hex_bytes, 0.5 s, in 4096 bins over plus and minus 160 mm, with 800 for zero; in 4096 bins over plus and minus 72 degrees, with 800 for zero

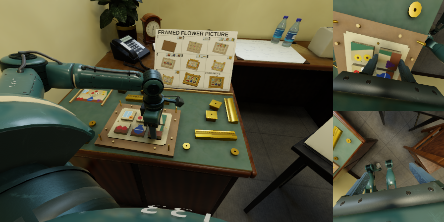R 355 225 79, 0 100 0, 80 0 -61, 110. L -41 467 399, 0 100 0, -18 0 -98, 55. Base. Head 37 43. Camera 1272, 0 68 73, 100 0 0

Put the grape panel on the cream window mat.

8008008008008008000007FC805829800800800977800800800800800
